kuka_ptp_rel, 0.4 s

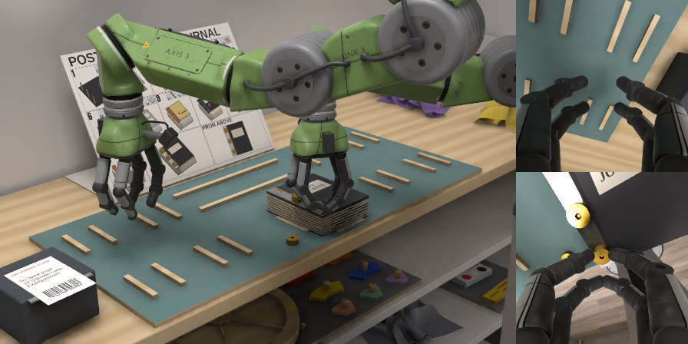R joints -41 -19 48 72 139 130 -68, 330 54 65, -11 5 -99, -44 -90 0, 14, tips 18 -15 146, 18 15 146, -18 6 143, -18 -4 143. L joints 18 -16 72 42 41 -120 -49, 481 329 110, 0 0 -100, -32 95 0, 32, tips 18 24 147, 18 -24 146, -18 -24 147, -18 24 146. Torso joints 778. Base. Camera -495 939 626, 69 -62 -38, -67 -74 -2

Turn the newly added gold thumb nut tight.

R: PTP_REL {A1 0.04, A2 -0.06, A3 0.05, A4 0.04, A5 -0.03, A6 0.05, A7 -0.07}
R: GRIP(14.2)
R: SET_thumb({thumb_x -0.3, thumb_y -25.9, thumb_z 12.6})
R: SET_index({index_x 0.0, index_y 35.6, index_z 18.8})
R: SET_middle({middle_x 0.0, middle_y 27.4, middle_z 14.7})
R: SET_ring({ring_x 0.0, ring_y -27.2, ring_z 14.9})
